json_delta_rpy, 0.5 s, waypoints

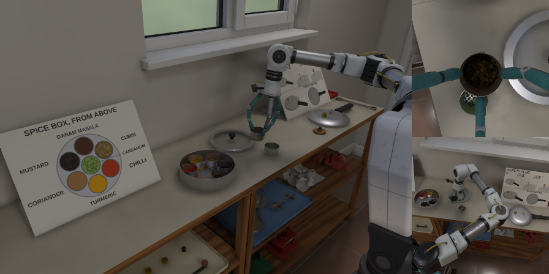R 579 -193 113, 3 16 -99, 75 -66 -8, 50, tips 0 -36 199, 31 20 200, -19 11 197. Base. Camera -109 709 656, 66 -59 -46, -66 -75 0

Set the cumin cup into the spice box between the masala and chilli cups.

{"arm": {"position": {"x": 5.2, "y": 217.3, "z": -7.4}, "rotation": {"roll": 0.4, "pitch": -0.4, "yaw": 30.5}, "grip": 0.20, "thumb": {"thumb_x": 0.0, "thumb_y": 9.2, "thumb_z": -1.5}, "index": {"index_x": -9.6, "index_y": -12.4, "index_z": -2.6}, "middle": {"middle_x": -0.3, "middle_y": 0.0, "middle_z": -0.1}}, "base": {"forward": 0.0, "left": -0.1, "turn_left": 0.0}}
